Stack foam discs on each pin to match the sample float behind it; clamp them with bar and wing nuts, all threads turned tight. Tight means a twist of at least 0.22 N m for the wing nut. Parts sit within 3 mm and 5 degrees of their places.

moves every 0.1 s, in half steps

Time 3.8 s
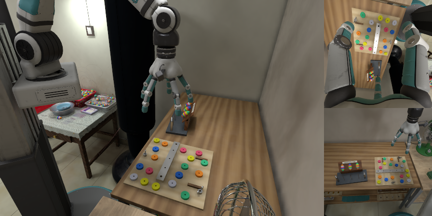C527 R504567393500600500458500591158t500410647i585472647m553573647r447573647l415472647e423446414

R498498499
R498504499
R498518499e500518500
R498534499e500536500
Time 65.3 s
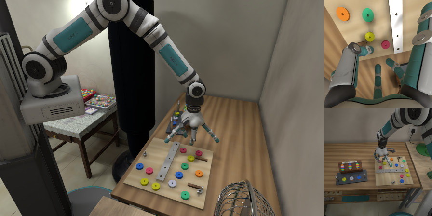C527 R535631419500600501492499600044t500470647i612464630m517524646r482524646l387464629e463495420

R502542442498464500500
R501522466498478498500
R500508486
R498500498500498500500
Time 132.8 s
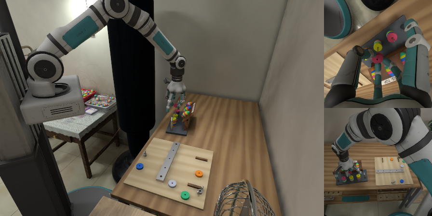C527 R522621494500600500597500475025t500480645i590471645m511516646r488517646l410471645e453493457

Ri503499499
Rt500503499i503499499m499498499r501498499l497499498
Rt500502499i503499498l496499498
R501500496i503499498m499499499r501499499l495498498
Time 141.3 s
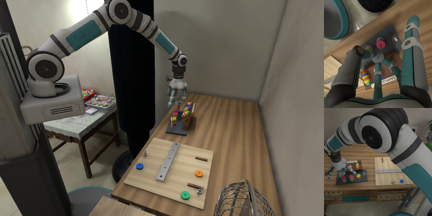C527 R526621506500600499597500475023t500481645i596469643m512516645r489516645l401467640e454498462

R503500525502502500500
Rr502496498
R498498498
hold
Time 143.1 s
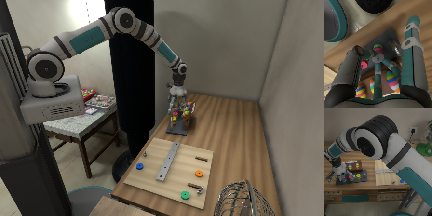C527 R526634508500600500597500475023t500481645i596469643m511516645r488516645l400467640e458508465

R498512498t500499500i501500500m500501500r500501500
hold
Rt500499499i502499499m501501499r499501499
Rr499501500
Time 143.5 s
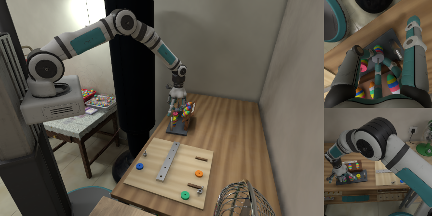C527 R526635508500600500597500475027t500479645i596469642m512517645r488518645l400467640e458509466

Rt500498500i502499499m502502500r498502500l498499499
R500494498t500498500
R500472498r499501500
R499444496t500497501i507498495m502502501r498502501l494498496
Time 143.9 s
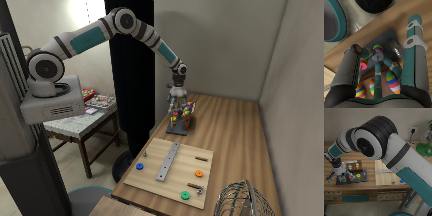C527 R526632508500600500597500475031t500477645i598468642m514519645r486519645l400467640e458508465

R498422486t500494501i511497492m503504501r497504501l492498494
R498416469t500494501i510497492m503505501r497504501l494498495
R499438435t500496501i509497492r498504501l494498495
R496468398t500498501l494498495
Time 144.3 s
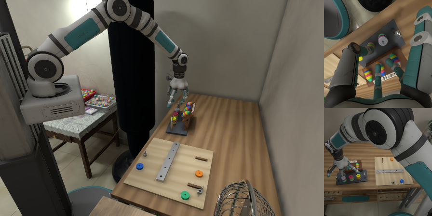C527 R526618498500600500597500475042t500471646i609465633m517524646r483523646l392465634e454496459

R497490376500498500500i505498496r499501500l494498495
R496496370500496500500
R496498368
R496498366498498500500
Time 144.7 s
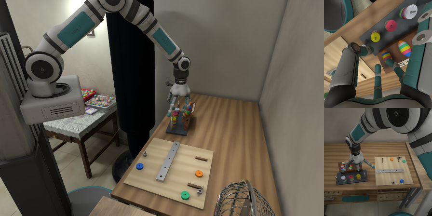C527 R526617470500600501597500477043t500470647i613463629m517524646r483524646l388463630e453487446

R494500366498498500500
R494500368500498500500
R496502370500498502500
R496508368498496502500
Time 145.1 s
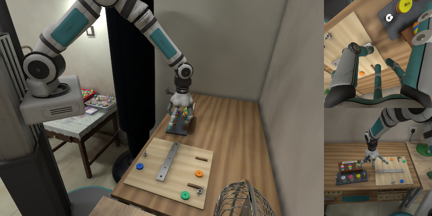C527 R525618442500600501598500479043t500470647i613463629m517524646r483524646l388463630e453483433

R496512368498496500500
R496516370
R495520372498498500500
R495526372
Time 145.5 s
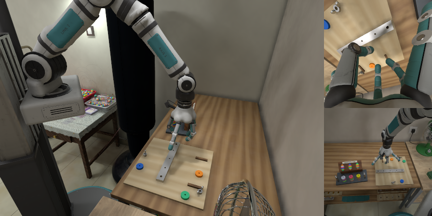C527 R524622414500600501598500481043t500470647i613463629m517524646r483524646l388463630e454484420

R495530374498498500500
R495534374500498500500
R495534374500498500500
R495534376498498500500
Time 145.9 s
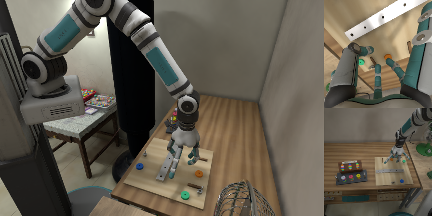C527 R523630386500600501598501482043t500470647i613463629m517524646r482524646l388463630e457490406

R494534380498496498500
R495534386
R496526411
R496516439498500500500
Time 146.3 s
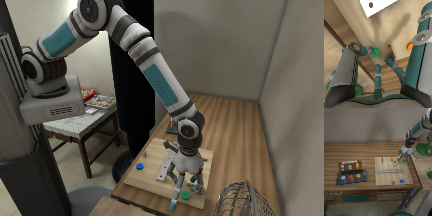C527 R523637364500600501599500484043t500470647i613463629m517524646r482524646l388463629e459499393

R496506471
R497500492
hold
hold
R498498502
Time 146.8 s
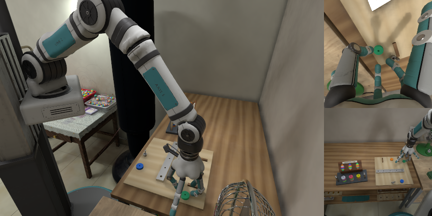C527 R523637362500600500599500484043t500470647i613463629m517524646r482524646l388463629e459500391

hold
R497498504
R497498506
hold
hold
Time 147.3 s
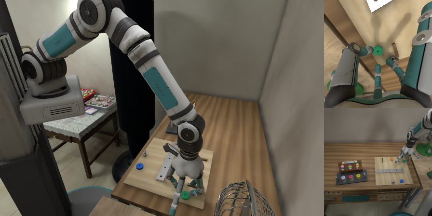C527 R523637362500600500599500484043t500470647i613463629m517524646r482524646l388463629e459500391

hold
R498516502
R498536502t500502500m500499500r501499500
R498542500t500505500m498496500r503497500
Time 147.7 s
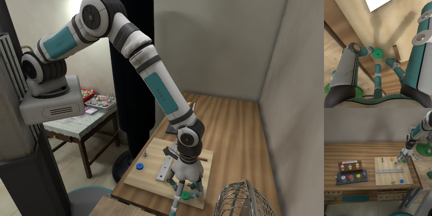C527 R523642362500600500599500484042t500471647i613463629m517524646r483523646l388463629e461503390

R498534500t500505500
R498522500t500505500m497496500r502497500
R498510502t500504500m497496500r502496500
Rt500501500m499500500r500499500
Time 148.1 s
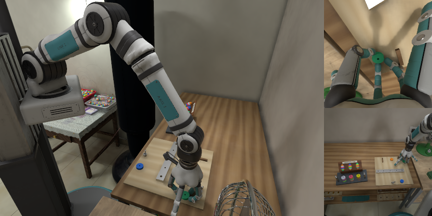C527 R523647362500600500599500484031t500477647i613463629m514519647r486520646l388463629e462507389

Rt500504498i498501502m498497499r502497499l501501501
Rt500508496i495502504m496495497r504495497l504501503
Rt500510495i494502505m495493496r505493496l506502505
R498494500t500508497i494502505l506502505
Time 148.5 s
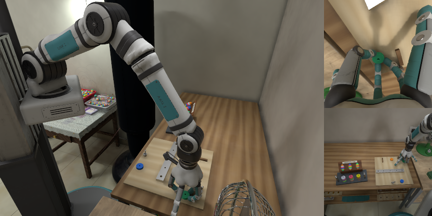C527 R523647362500600500599500484026t500481645i608465634m513518645r487518645l392465633e462507390

R497472504i494502505l506502505
R496448514i494502505l506502505
R495438548i494502504r504495498l506502504
R494444584500502500500t500506497i494502504l506502504
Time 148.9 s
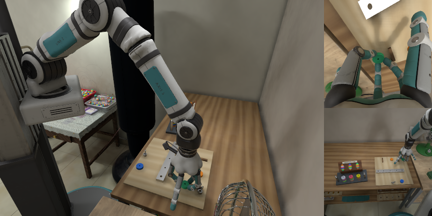C527 R522637369501600500599499484025t500482645i600468639m512517645r488517645l399467639e460499393

R495454612i494502504m496495498l506502504
R495462624500502502500t500505497i493502504m497496498r503496498l507502504
R494464628500504502500r502497498
R492466630502504500500t500503498m497497498l504502502
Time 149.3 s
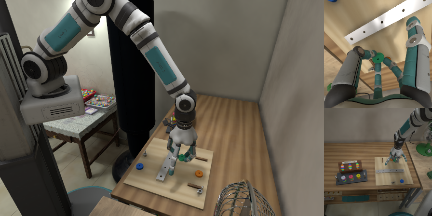C527 R521629396500600499598500481024t500482645i593470643m512517645r488517645l406469643e457489407

R492468630502504500500i497501501r502497499l504502502
R494468628i497501501l504502502
R494472630502502500500t500505498i497501501
R494476630502504500500r503497498
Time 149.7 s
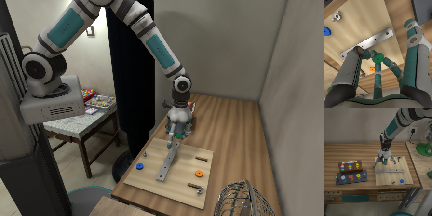C527 R520623424500600500598500479024t500482645i590471645m512517645r488517646l410471645e454484422

R492482630502504500500r503496498
R494486630t500504498
R494490632502504500500m498497499
R494494630t500503499r502497499
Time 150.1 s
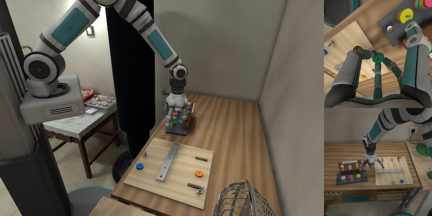C527 R519620453500600500597500476024t500482645i589471645m512517645r488517645l410471645e452483436

R494498628502502500500m498498499r502498499
R494500620502502500500
R495502594t500502499i502499499m498499499r501498499l498499499
R497500564500502498500t500501499i504499498m499499499r500499499l496498498
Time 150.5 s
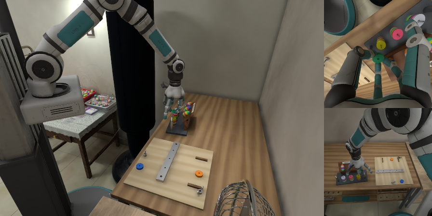C527 R518621477500600500597500475025t500481645i590471644m512517646r488517646l410471645e451486448

R498498532t500501500i507498497m499500500l494498497
R499498508502500500500t500501500i507498496r501500500l493497496
R501498496t500502499m499499499r502499499
Ri502499499m499498499l497499498
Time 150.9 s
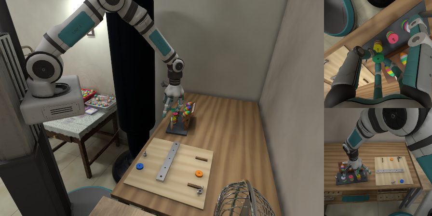C527 R518621480500600500597500475026t500481646i597469641m513518646r487518646l403468641e451487450

hold
Ri501500500r501498499l499500499
R501498496t500503499m497498499r501497499
R501498494t500504499i498501501m497497499r502497499l502501501
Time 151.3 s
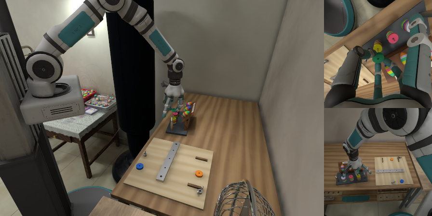C527 R519621479500600500597500475025t500481646i598468640m512517646r487517646l402468640e451487450

Ri497501502l504501502
Ri497501502
Rt500502499i499500501m499499499r501498499l501500501
Rt500501499i502499499r501499499l497499499
R498506498t500500499i505498497m500499500l494498497
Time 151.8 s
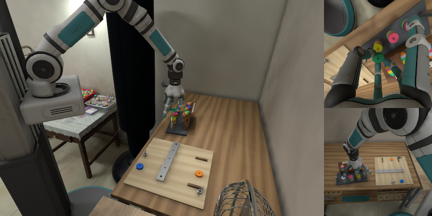C527 R519621479500600500597500475025t500481646i596469642m512517646r487517646l404469641e451487450

R498520498i507498495m500500501r501500500l493498496
R498532498t500501500i507498495l493498495
R498534498t500503499m498498499r501499500l496499497
R498534498t500502499i501500499l499500499
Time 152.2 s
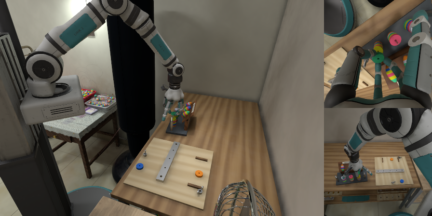C527 R518627479500600500597500475027t500480646i604466637m513518647r487518646l396466637e454490451

R498532498t500502500m498498499
R498528498t500501500m499499500r500499500
R498516498t500501500i501500500m500500501r501500500
R498506498t500500499m501501500r500501500
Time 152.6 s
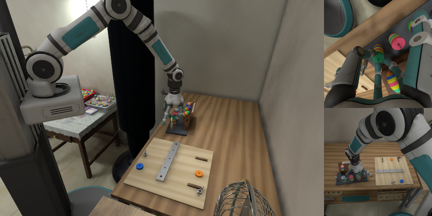C527 R518633479500600500597500475027t500480646i604467637m513518647r487518647l397467637e456494452

Rt500499500
Rt500498500m501501500r499501500
Rt500498500i500500499m501502500r499502500
Rt500496500m502503500r498503500
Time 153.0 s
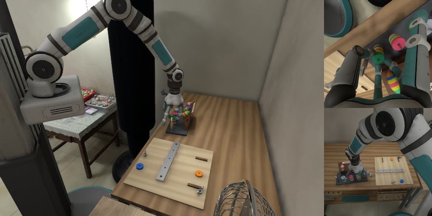C527 R518633479500600500597500475031t500478646i603467638m514519647r486520647l397467637e456494452

Rt500496500i502499498l496499497
R498482498i507497494r499501500l493498495
R498456498m500500499r500499500l493497494
R494440487t500496500m502502499r498502500l495498495
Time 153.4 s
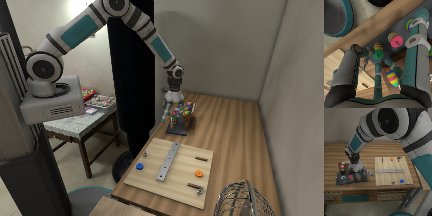C527 R518627479500600500597500475036t500475646i606466636m515521647r485521647l390464632e454491451

R486436470t500495501m502503500r497503500l498499497
R472452442i504499497l496499496
R456480411t500498500l494498494
R444502391i504499497
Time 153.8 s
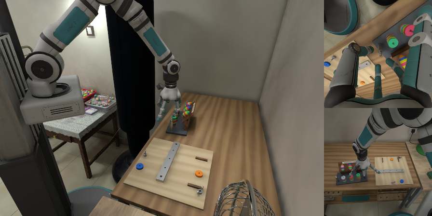C527 R511620464500600500597500475043t500470647i609465633m517524647r482524647l391464632e448481444

R443512387i504499496l496499496
R443520387i503499497l496499496
R441528387i503499497
R441530387
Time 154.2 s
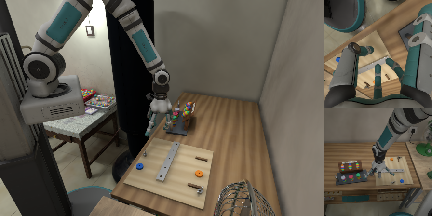C527 R498625440500600501597500475044t500470646i610464632m517524647r482524647l390464632e445476433

R443530387i504499496
R443530387
R443530389
R442530391
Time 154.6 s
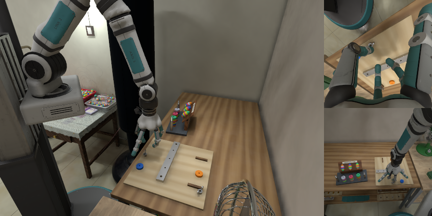C527 R486632416500600501597500475044t500470646i611464631m517524647r482524647l390464632e445476420

R444530393
R454524411
R465518435
R479510463
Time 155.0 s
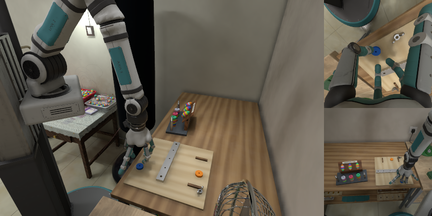C527 R477637399500600501597500475044t500470646i611464631m517524647r482524647l390464632e445478408

R492502485
hold
hold
hold
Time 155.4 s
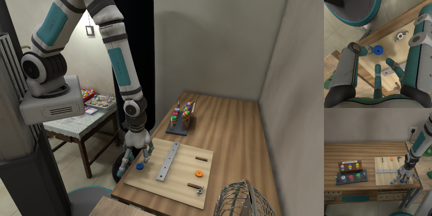C527 R477637398500600500597500475044t500470646i611464631m517524647r482524647l390464632e445478407

hold
hold
R498500502
hold
hold
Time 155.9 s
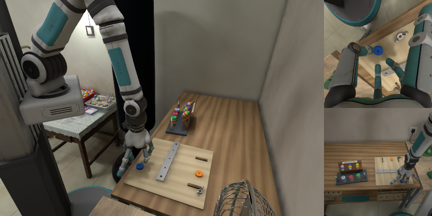C527 R477637398500600500597500475044t500470646i611464631m517524647r482524647l390464632e446478407

R500502500
R500518500
R500536500t500501500i502499498m499498500r501499500l497499497
R498540500t500504500m497496500r503496500
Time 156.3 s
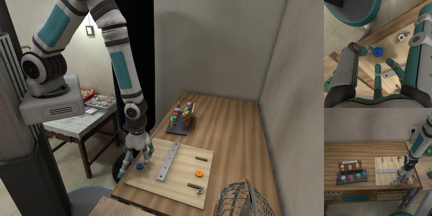C527 R477641398500600500597500475043t500470646i611464631m517524647r482524647l390464632e449481406

R498536500m497496500
R498522500t500504500m497495500r503496500
R498510500t500504500m497497500r503496500
Rt500502500m499499500r501499500
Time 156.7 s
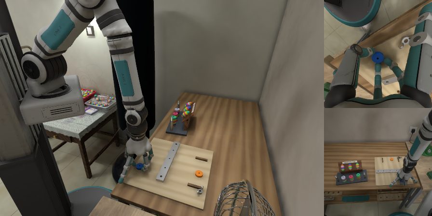C527 R477647398500600500597500475034t500474646i611464631m514519647r485520647l390464632e453486405

Rt500503499m497497499r502497499l498499498
Rt500507497i499500501m496494497r504495497l501500500
Rt500510496i495501504m494492496r506492496l504501503
R498496500i493502506l506502505
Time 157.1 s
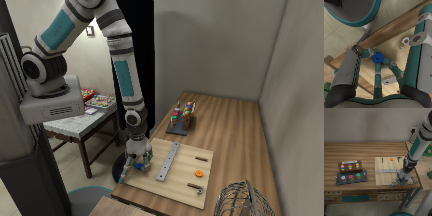C527 R477647398500600500597500475026t500478646i609464632m512517646r488517646l394465635e453486405

R500476502i493502506l504502503
R503454508t500507497i494502505r503495497l502501502
R513442534t500505497m497495497r503496498l501500501
R528444562t500504498i497501502m497496498r502497499
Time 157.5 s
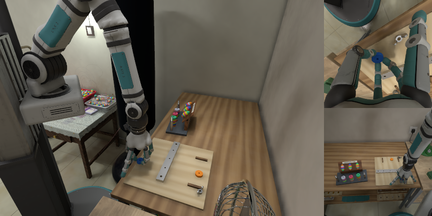C527 R479639401500600500597500475024t500479645i602467638m511516646r488516645l400468640e448479409

R540454588t500503498m498497498
R547462601
R550466606t500503499i498501501
R550466606i497501502
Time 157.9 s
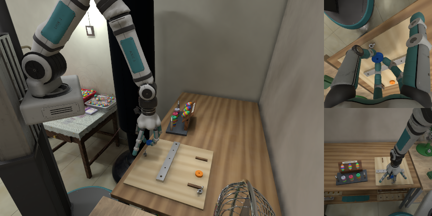C527 R489630422500600499597500475024t500479645i600467640m512516646r488516646l401467640e445475422

R550468608t500504498i497501502
R550470608i496501502m497497499
R550474608t500504498i498501501
R550476608
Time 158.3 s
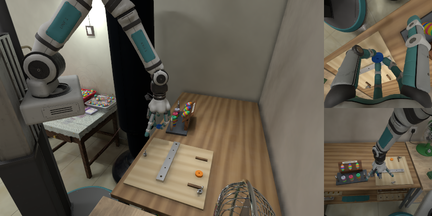C527 R500624446500600499597500475024t500479645i595469642m511516646r488516646l401467640e444476434

R552480608t500503499i498501501
R552486608m498497498l498500499
R552490608i499500500r501498499
R550494608t500502499m498498499r501499499l497499498
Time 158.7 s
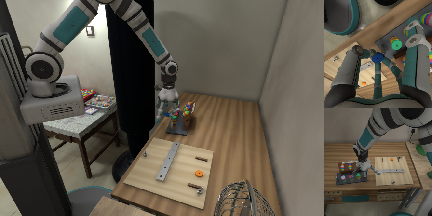C527 R511621470500600499597500475024t500479646i593470643m511515646r488516646l400467640e448482445

R548498604i502499498m499499499l497499498
R547500597i504499498l497499498
R536500576i504499498
R523498550t500503499m498498499
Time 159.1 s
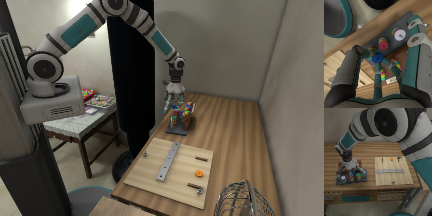C527 R521621491500600499597500475025t500479646i597468641m512516646r488516646l397466638e452491455

R511498524t500504499i499500501m497497499r502497499
Rt500504498i497501502l501500501
Ri496501502
Rt500503499i498501501m498497499r502498499
